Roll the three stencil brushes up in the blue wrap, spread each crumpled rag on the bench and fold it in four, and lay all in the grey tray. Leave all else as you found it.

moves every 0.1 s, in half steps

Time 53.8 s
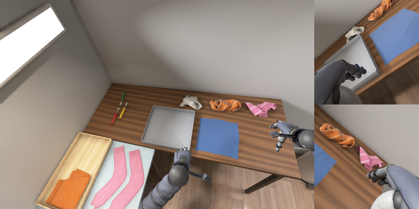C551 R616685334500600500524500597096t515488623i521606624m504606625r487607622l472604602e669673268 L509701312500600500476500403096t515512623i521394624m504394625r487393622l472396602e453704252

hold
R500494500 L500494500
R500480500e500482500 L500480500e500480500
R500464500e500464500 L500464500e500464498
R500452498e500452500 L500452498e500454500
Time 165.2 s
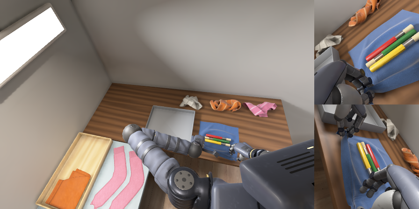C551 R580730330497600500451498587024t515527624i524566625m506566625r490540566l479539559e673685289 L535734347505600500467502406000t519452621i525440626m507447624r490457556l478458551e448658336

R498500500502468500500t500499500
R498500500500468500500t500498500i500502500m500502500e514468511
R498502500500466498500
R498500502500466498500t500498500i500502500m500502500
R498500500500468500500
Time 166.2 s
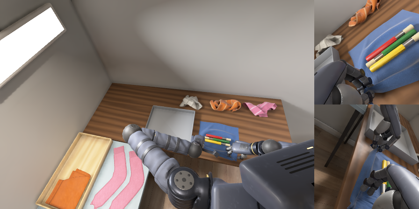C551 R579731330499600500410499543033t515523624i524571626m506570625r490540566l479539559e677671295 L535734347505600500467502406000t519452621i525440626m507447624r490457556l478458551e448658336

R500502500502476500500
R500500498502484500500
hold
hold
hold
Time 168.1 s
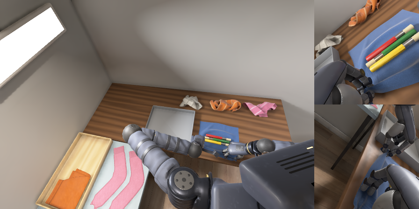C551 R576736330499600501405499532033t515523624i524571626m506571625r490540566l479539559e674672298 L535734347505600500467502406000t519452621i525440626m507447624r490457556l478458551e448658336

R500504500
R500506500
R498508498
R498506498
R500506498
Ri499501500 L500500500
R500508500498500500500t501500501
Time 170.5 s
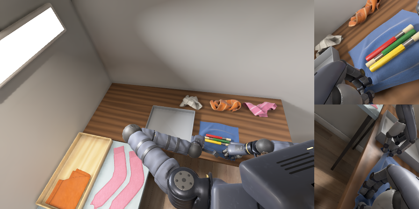C551 R575737330498600501405498532013t515535623i523562625m506563625r490540563l479539557e673673299 L535734347505600500467502406000t519452621i525440626m507447624r490457556l478458551e448658336

R502508498t500502500i500499500m500498499r500501501l500500501
Rt500504499i500498500m500497499r500500497l501501497
Rr500500497l501501497
R502510500t501507498i500496499m500496499r500500497
Rt501508498i500495499m500496499r500500497l500500498
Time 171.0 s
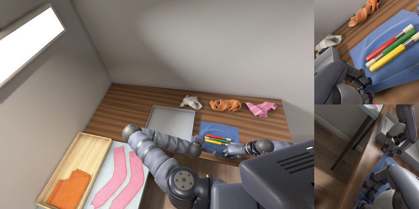C551 R575737330498600501405498532006t516539622i523561624m506560624r490540562l479540556e673673299 L535734347505600500467502406000t519452621i525440626m507447624r490457556l478458551e448658336

Rt501514495i499492498m500494498l500500498
R504508498t501513495i499491498m500494498r500500497l500501498
Rt501513494i498490497m500493497l500501498
Rr500501498l500501498
R502510498t502515493i498488496m499491497l500501498
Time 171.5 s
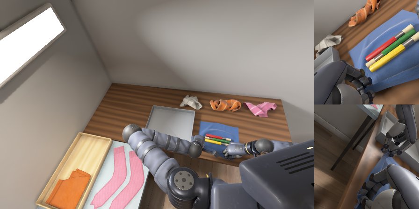C551 R575737330498600501405498532000t516546620i523558624m506556623r490540558l478541552e673673299 L535734347505600500467502406000t519452621i525440626m507447624r490457556l478458551e448658336

Rm499491496r500501499
Rt502517491i499487495m499490495r500501499
Rt502519491i498487495m500490495
R504508498r499501499
Rr499501499
Rt502519490i498486495m499490495
Rr500501499
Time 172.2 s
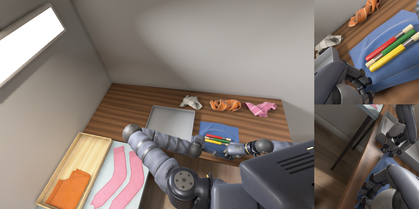C551 R575737330498600501405498532000t516547621i523558625m506555623r490542556l478542551e673673299 L535734347505600500467502406000t519452621i525440626m507447624r490457556l478458551e448658336

R502510498
hold
R504510498t502520490m500490495
hold
Ri498486494
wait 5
R504506498
R504502498
R506496500i497485494
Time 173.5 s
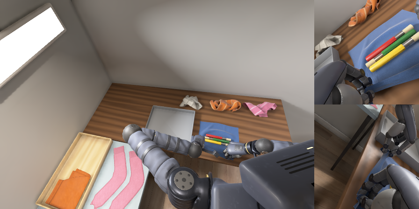C551 R575737331498600500405498532000t517547621i524558625m505554623r490543556l478542551e673673299 L535734347505600500467502406000t519452621i525440626m507447624r490457556l478458551e448658336

R508490502m500490495
R508484504
R508484504
R506486504
R504490502
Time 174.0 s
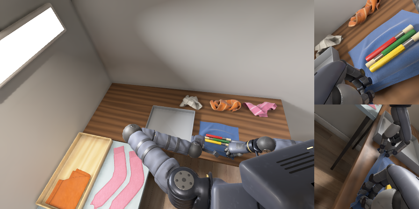C551 R576734332499600500405499532000t517547621i523558625m505554623r490543556l478542551e674671299 L535733347505600500467502406000t519452621i525440626m507447624r490457556l478458551e448658336

hold
R502498500
hold
hold
R502496502498500500500 L500496504496500502500
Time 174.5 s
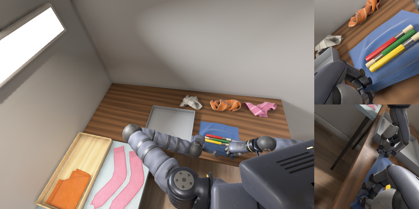C551 R577733332499600500405499532000t517547621i523558625m505554623r490543556l478542551e674670299 L535733347505600499467501406000t519452621i525440626m507447624r490457556l478458551e448658336

R502490506496500500500 L500492506492500504500
R502486512492500502500 L502488510488500506500
R501484516488500504500 L503484514484500505500
R503482516488500504500 L505482516482500505500
R503482518488500504500 L503484516480500507500
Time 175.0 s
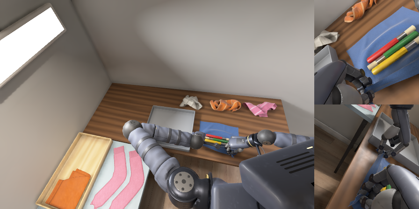C551 R577729335497600491405500532000t517547621i523558625m505554623r490543556l478542551e674667301 L535730350501599486467487407000t519452621i525440626m507447624r490457556l478458551e450653339

R503486518488500504500 L505486516482500507500
R503488518488500504500 L505488518482500507500
R505488520488500504500 L505490518482500507500
R505490520488500504500 L505488518482500507500
R507490522488500504500 L507490518482500507500i495518493e519478517
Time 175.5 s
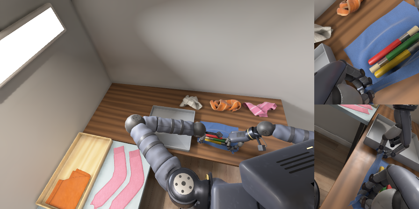C551 R578726340493598480405500531000t517547621i523558625m505554623r490543556l478542551e672666304 L536727354494595469468469410000t519452621i525440626m507447624r490457556l478458551e454648342

R507490522488500504500e494496510 L507492520480500505500e521478515
R507492522488500504500e492494512 L507492520480500505500
R505494522488500504500 L505494522482500507500
R505496522488500504500 L505496522482500507500
R507498522488500506500 L505500520482500507500
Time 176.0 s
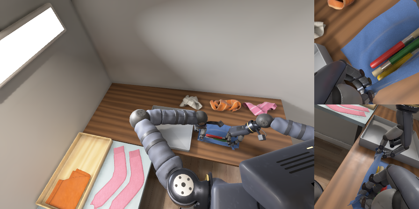C551 R579724345490595469405500531000t517547621i523558625m505554623r490543556l478542551e670666307 L538725359489587453471452417000t519452621i524440626m507447624r490457556l478458551e460644347

R507502524488500506500 L505502520482500507500
R507504522488500504500 L505502520484500507500
R507504524488500504500 L505504522484500505500
R507504524488500504500 L505506520482500505500
R507506522490502504500 L503506520482500507500
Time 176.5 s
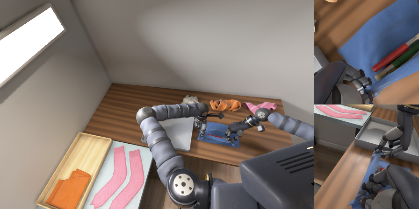C551 R581724351486590458405500531000t517547621i523558625m505554623r490543556l478542551e666669310 L539726364484578439474437427000t519452621i524440626m507447624r490457556l478458551e467645350

R507508522490502504500 L505506520484500507500
R507510520488500504500 L505508520484500505500
R505510520490500504500 L505508518484500505500
R505510518490500504500 L503510518484500505500
R505512518490500502500 L503512516486500505500
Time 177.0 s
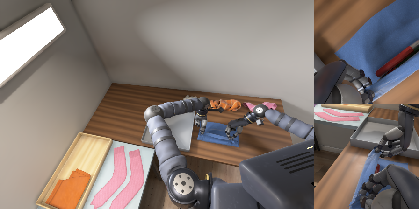C551 R582727356483585450405500532000t517547621i523558625m505554623r490543556l478542551e660672313 L540728368480566428478425437000t519452621i524440626m507447624r490457556l478458551e475649354

R505516516492500502500 L503514514486500505500
R505518514492500504500 L503514514486500505500
R504516512494500504500 L504514512488500506500
R502510508496500502500 L502510508492500504500
R500504504498500500500 L500506504
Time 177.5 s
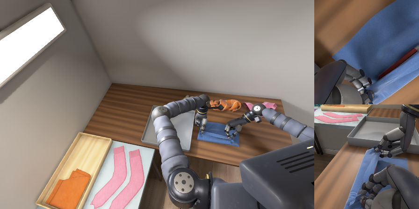C551 R583730359481581445405500532000t517547621i523558625m505554623r490543556l478542551e655675315 L541730371478557421481418446000t519452621i524440626m507447624r490457556l478458551e483653355

L500502500
R500500500 L500500500500500500500
hold
hold
Rt502517492i498486495m501491496
Rt501511495i498490496m501494497 Lt499486494i497515495m498508496r500501502l500500501
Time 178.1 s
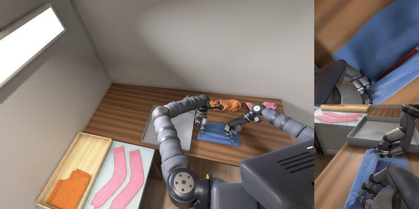C551 R583730360481581445405500532000t517547621i524558625m505554624r490543556l478542551e655675315 L541731371478557421481418446000t519452621i524440626m507447624r490457556l478458551e484653355

R502500500t500509496i498491497m500495498 L500500500t497501500i499507498m499500499r500502506l500501503
R502500502t499505498i498493498m499498499r500499502l500499501e500494504 L500500502t496511503i499502499m499495501l501502507
Rt498496501i499497499m500501500r500498506l501498505 Lt496514503m500494501
R500500502t498490503i500501500m501504501l501498507 Lt496513502m500494501r500500502
Rt498487503i500503500m501507501 L502500500i500498500m500496500r500500502l500500502
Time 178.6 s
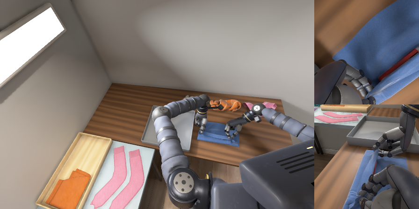C551 R583731360481581445405500532000t516542623i523557625m506555624r490541561l479540555e655674316 L541731371478557421481418446008t515465624i523442625m506442625r490459562l479461558e484653356

Rt499489502r500500502l500499504 Lt500503500r500500502e506494502
R500500500t500495500r500500502l500500502 Lm500499500r500500502
Rm500500501r500500502 L500500502t500499500r500500502
Rt500499500i500502500m500502500r500500502 Lt500501500i500497500m500498500r500500502
R498500502r500500502
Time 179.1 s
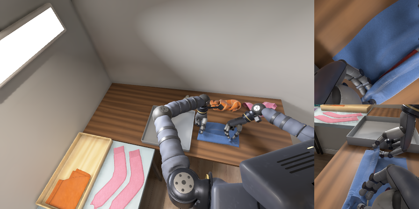C551 R583731360481581445405500532013t515533624i524561625m506561625r490541564l478539559e655674316 L541731372478557421481418446013t515467624i523440625m506439625r490459565l479460559e484653356

Rt500497500i500504500m500503500r500500502 L500500500t500504500i500496500m500497500
R500500502t500497500 L502500502t500503500
Ri500502500 Lm500498500
Rm500501500
Rt500498500i500502500m500503500 Lt500502500i500498500m500497500
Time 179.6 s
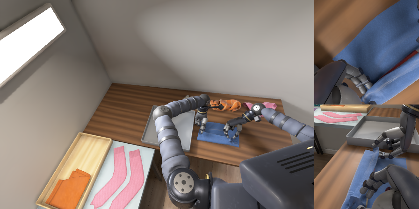C551 R583731361481581445405500532020t515529624i524564625m507564625r490541566l479539559e654674316 L541731372478557421481418446020t515471624i523436625m506436625r490459566l479460559e485653356

R500500502 L500500500m500498500
L500502502
hold
L500500500
hold
hold
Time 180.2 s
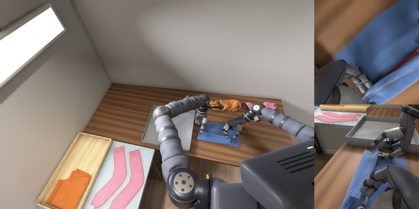C551 R583731361481581445405500532024t515528624i524566625m507567625r490541566l479539559e654674316 L541731372478557421481418446023t515472624i523434625m506434625r490459566l479460559e485653356

hold
R504498506 L502498508
R506494512 L501496516
R509490518 L503494522
R513488521 L501492528
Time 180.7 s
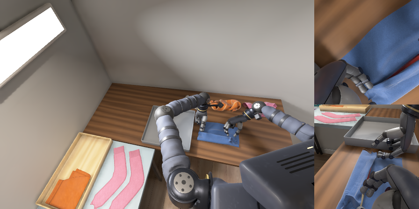C551 R585729364481581445405500532024t515528624i524566625m507567625r490541566l479539559e653673317 L542730376478557421481418446023t515472624i523434625m506434625r490459566l479460559e487653356

R513484515502502498500 L501488526504500498500
R512482508506504498500 L499484520508502496500
R514478503510508496500 L497478514514504495500
R516478499512510494500 L496476512520504493500
R518476495514512493500 L494472510522504491500
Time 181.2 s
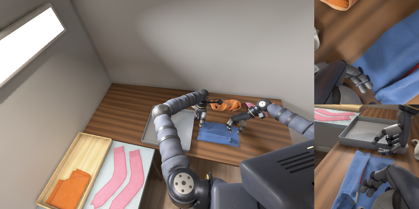C551 R589725366481586452407500538024t515528624i524566625m507567625r490541566l479539559e658670315 L541726381479567429476426437023t515472624i523434625m506434625r490459566l479460559e484650356

R520476495516512493500 L492472508522506491500
R522472495516512493500 L492468508522504491500e458468490
R524472493514512495500e541472476 L492466504522504491500
R520478493512510496500 L492470502518504493500
R516482495508506496500 L494478502512502494500
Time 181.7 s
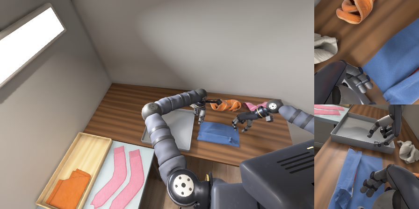C551 R594718365482592466412500547024t515528624i524566625m507567625r490541566l479539559e669664308 L539718383482581444468441426023t515472624i523434625m506434625r490459566l479460559e474642353

R508492496504504498500 L496490500
R502498500
R500502500500500500500
hold
L502500496
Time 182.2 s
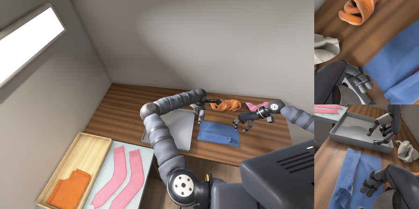C551 R595718364482593467412500548024t515528624i524566625m507567625r490541566l479539559e671663307 L539717383482582445468442425023t515472624i523434625m506434625r490459566l479460559e472641353

L511500484504500500500
L523502469506500500500
L536502451510498498500
L546504440512496498500
L546504440512496498500
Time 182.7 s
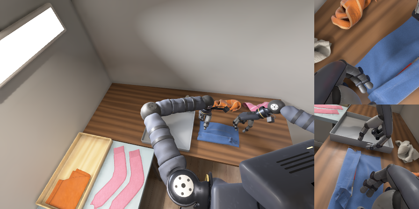C551 R595718364482593467412500548024t515528624i524566625m507567625r490541566l479539559e671663307 L548718372484586451469449420023t515472624i523434625m506434625r490459566l479460559e473640353

L542506446512496498500
L536508455512496498500
L529512461512496498500
L525514469508496498500
L519518477504498498500
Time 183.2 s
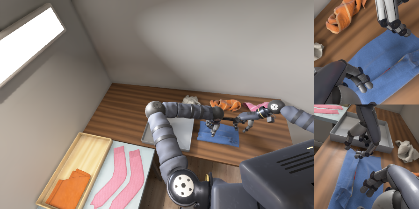C551 R595718364482593467412500548024t515528624i524566625m507567625r490541566l479539559e671663307 L556721362486590460471457414023t515472624i523434625m506434625r490459566l479460559e478641355

L517524483
L513528486e522510507
L508524492
L504516496
L500510498
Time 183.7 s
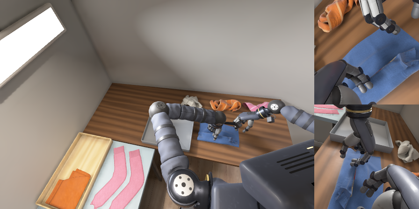C551 R595718364482593467412500548024t515528624i524566625m507567625r490541566l479539559e671663307 L559727360487590460471457414023t515472624i523434625m506434625r490459566l479460559e481644356

hold
L500500500
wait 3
L500502498
hold
L498504498
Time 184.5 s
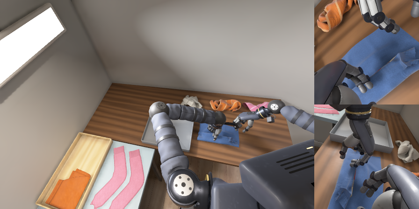C551 R595718364482593467412500548024t515528624i524566625m507567625r490541566l479539559e671663307 L559728360487591460471457414023t515472624i523434625m506434625r490459566l479460559e482644356

hold
L498502498
L500502498
L500504498
hold
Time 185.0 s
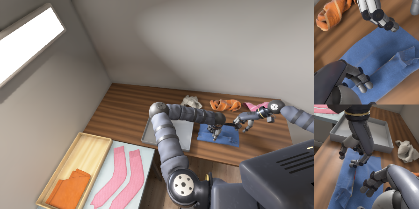C551 R595718364482593467412500548024t515528624i524566625m507567625r490541566l479539559e671663307 L559729359487590460471457414023t515472624i523434625m506434625r490459566l479460559e482645356

L500502498
L500502498
L498502498
L498502500
L500502500
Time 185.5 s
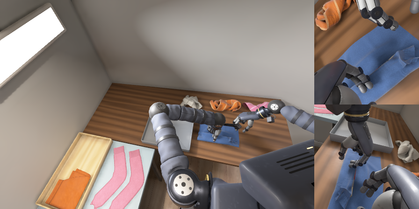C551 R595718364482593467412500548024t515528624i524566625m507567625r490541566l479539559e671663307 L558729359487590460471457414023t515472624i523434625m506434625r490459566l479460559e481645356

L500502500
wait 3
L500500500
L502502502
L502502504
L502502506
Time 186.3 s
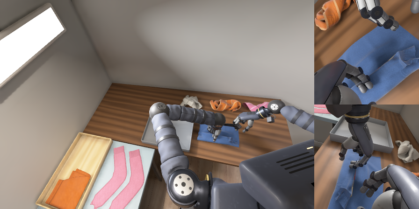C551 R595718364482593467412500548024t515528624i524566625m507567625r490541566l479539559e671663307 L559730359487590460471457414023t515472624i523434625m506434625r490459566l479460559e482646356

L502502506
L502504506
L500504504
L500504504
L500504504
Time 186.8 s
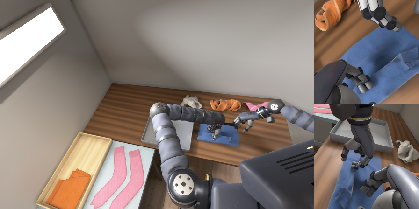C551 R595718364482593467412500548024t515528624i524566625m507567625r490541566l479539559e671663307 L559730361487590460471457414023t515472624i523434625m506434625r490459566l479460559e482646356

L502504504
L502504504
L502504506i501498501
hold
Li501496501m500498501
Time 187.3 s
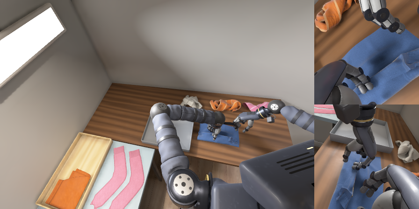C551 R595718364482593467412500548024t515528624i524566625m507567625r490541566l479539559e671663307 L559731362487591460471458414021t515472624i523437625m506435625r490459566l479460559e483647356

hold
Li501495501m500497501
Li501495501
L500504502t500502500i501492501m500495501
L500504504m500494501
L500502504t500503500i501489501m500492501
L500504504
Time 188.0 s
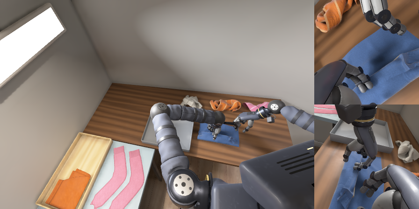C551 R595718364482593467412500548024t515528624i524566625m507567625r490541566l479539559e671663307 L559731363487591460471458414027t514474624i524433625m506432625r490459566l479460559e483647356

L500504506t501503500i500488501m501492501
L500506506500500502500m501492501
Lt500504500i500487501m500491502
L500508504m500492502
L500508506t500504500i501486501m500491502
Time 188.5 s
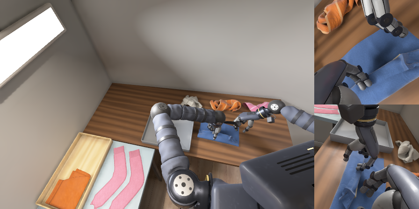C551 R595718364482593467412500548024t515528624i524566625m507567625r490541566l479539559e671663307 L560730364486591461471458414036t515479624i523428625m506427625r490459566l479460559e483646356

L498510508t500502500m500491502
L498510508t500503500i501485500m500489501
L498512508
L498514508t500503500i501484500m500488501
L498514508i501485500
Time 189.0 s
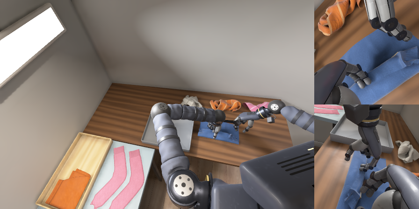C551 R595717364482593467412500548024t515528624i524566625m507567625r490541566l479539559e671663307 L560730365487591461471459414044t515482624i523424624m506423624r490459566l479460559e484646356

L498516508t500503500i502483500m500488501
L500516510t500503500i502483501m500488502
L500516510t500504500i502482500m500487502
L498514508i502481500m500487502
L498514508t500503500i502480499m500486501
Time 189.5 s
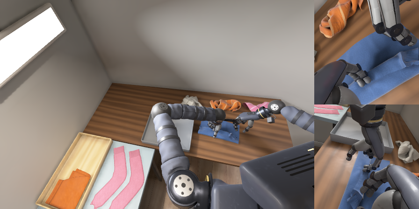C551 R595717364482593468412500548024t515528624i524566625m507567625r490541566l479539559e671663307 L561730367487591461470459414053t515487624i523420625m506419625r490459566l479460559e484646356

L498512510i502481499
L498512510t500503500i502480498m500486501
L498510508
L498510508m500491501
L498512510i501487499m500494501
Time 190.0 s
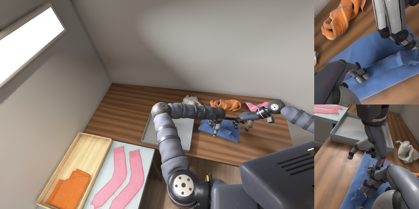C551 R595717364482593467412500548024t515528624i524566625m507567625r490541566l479539559e671663307 L561728369487591462470459414065t514490624i524410625m507409626r490459566l479460559e484646356

L500512510i501490499m500496501
L500512510i501491499m500498500
L498512508i501493499m499500500
Li501494499m499501500
Li500495500m499502500
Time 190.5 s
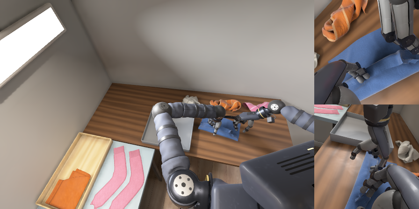C551 R595718364482593467412500548024t515528624i524566625m507567625r490541566l479539559e671663307 L561728371487591461470459414065t514491624i524410625m507410626r490459566l479460559e485646356

Li500495500m500503500
Li500496500m500503500
Li500496500m500503500
Li500497500m500503500
Li500497500
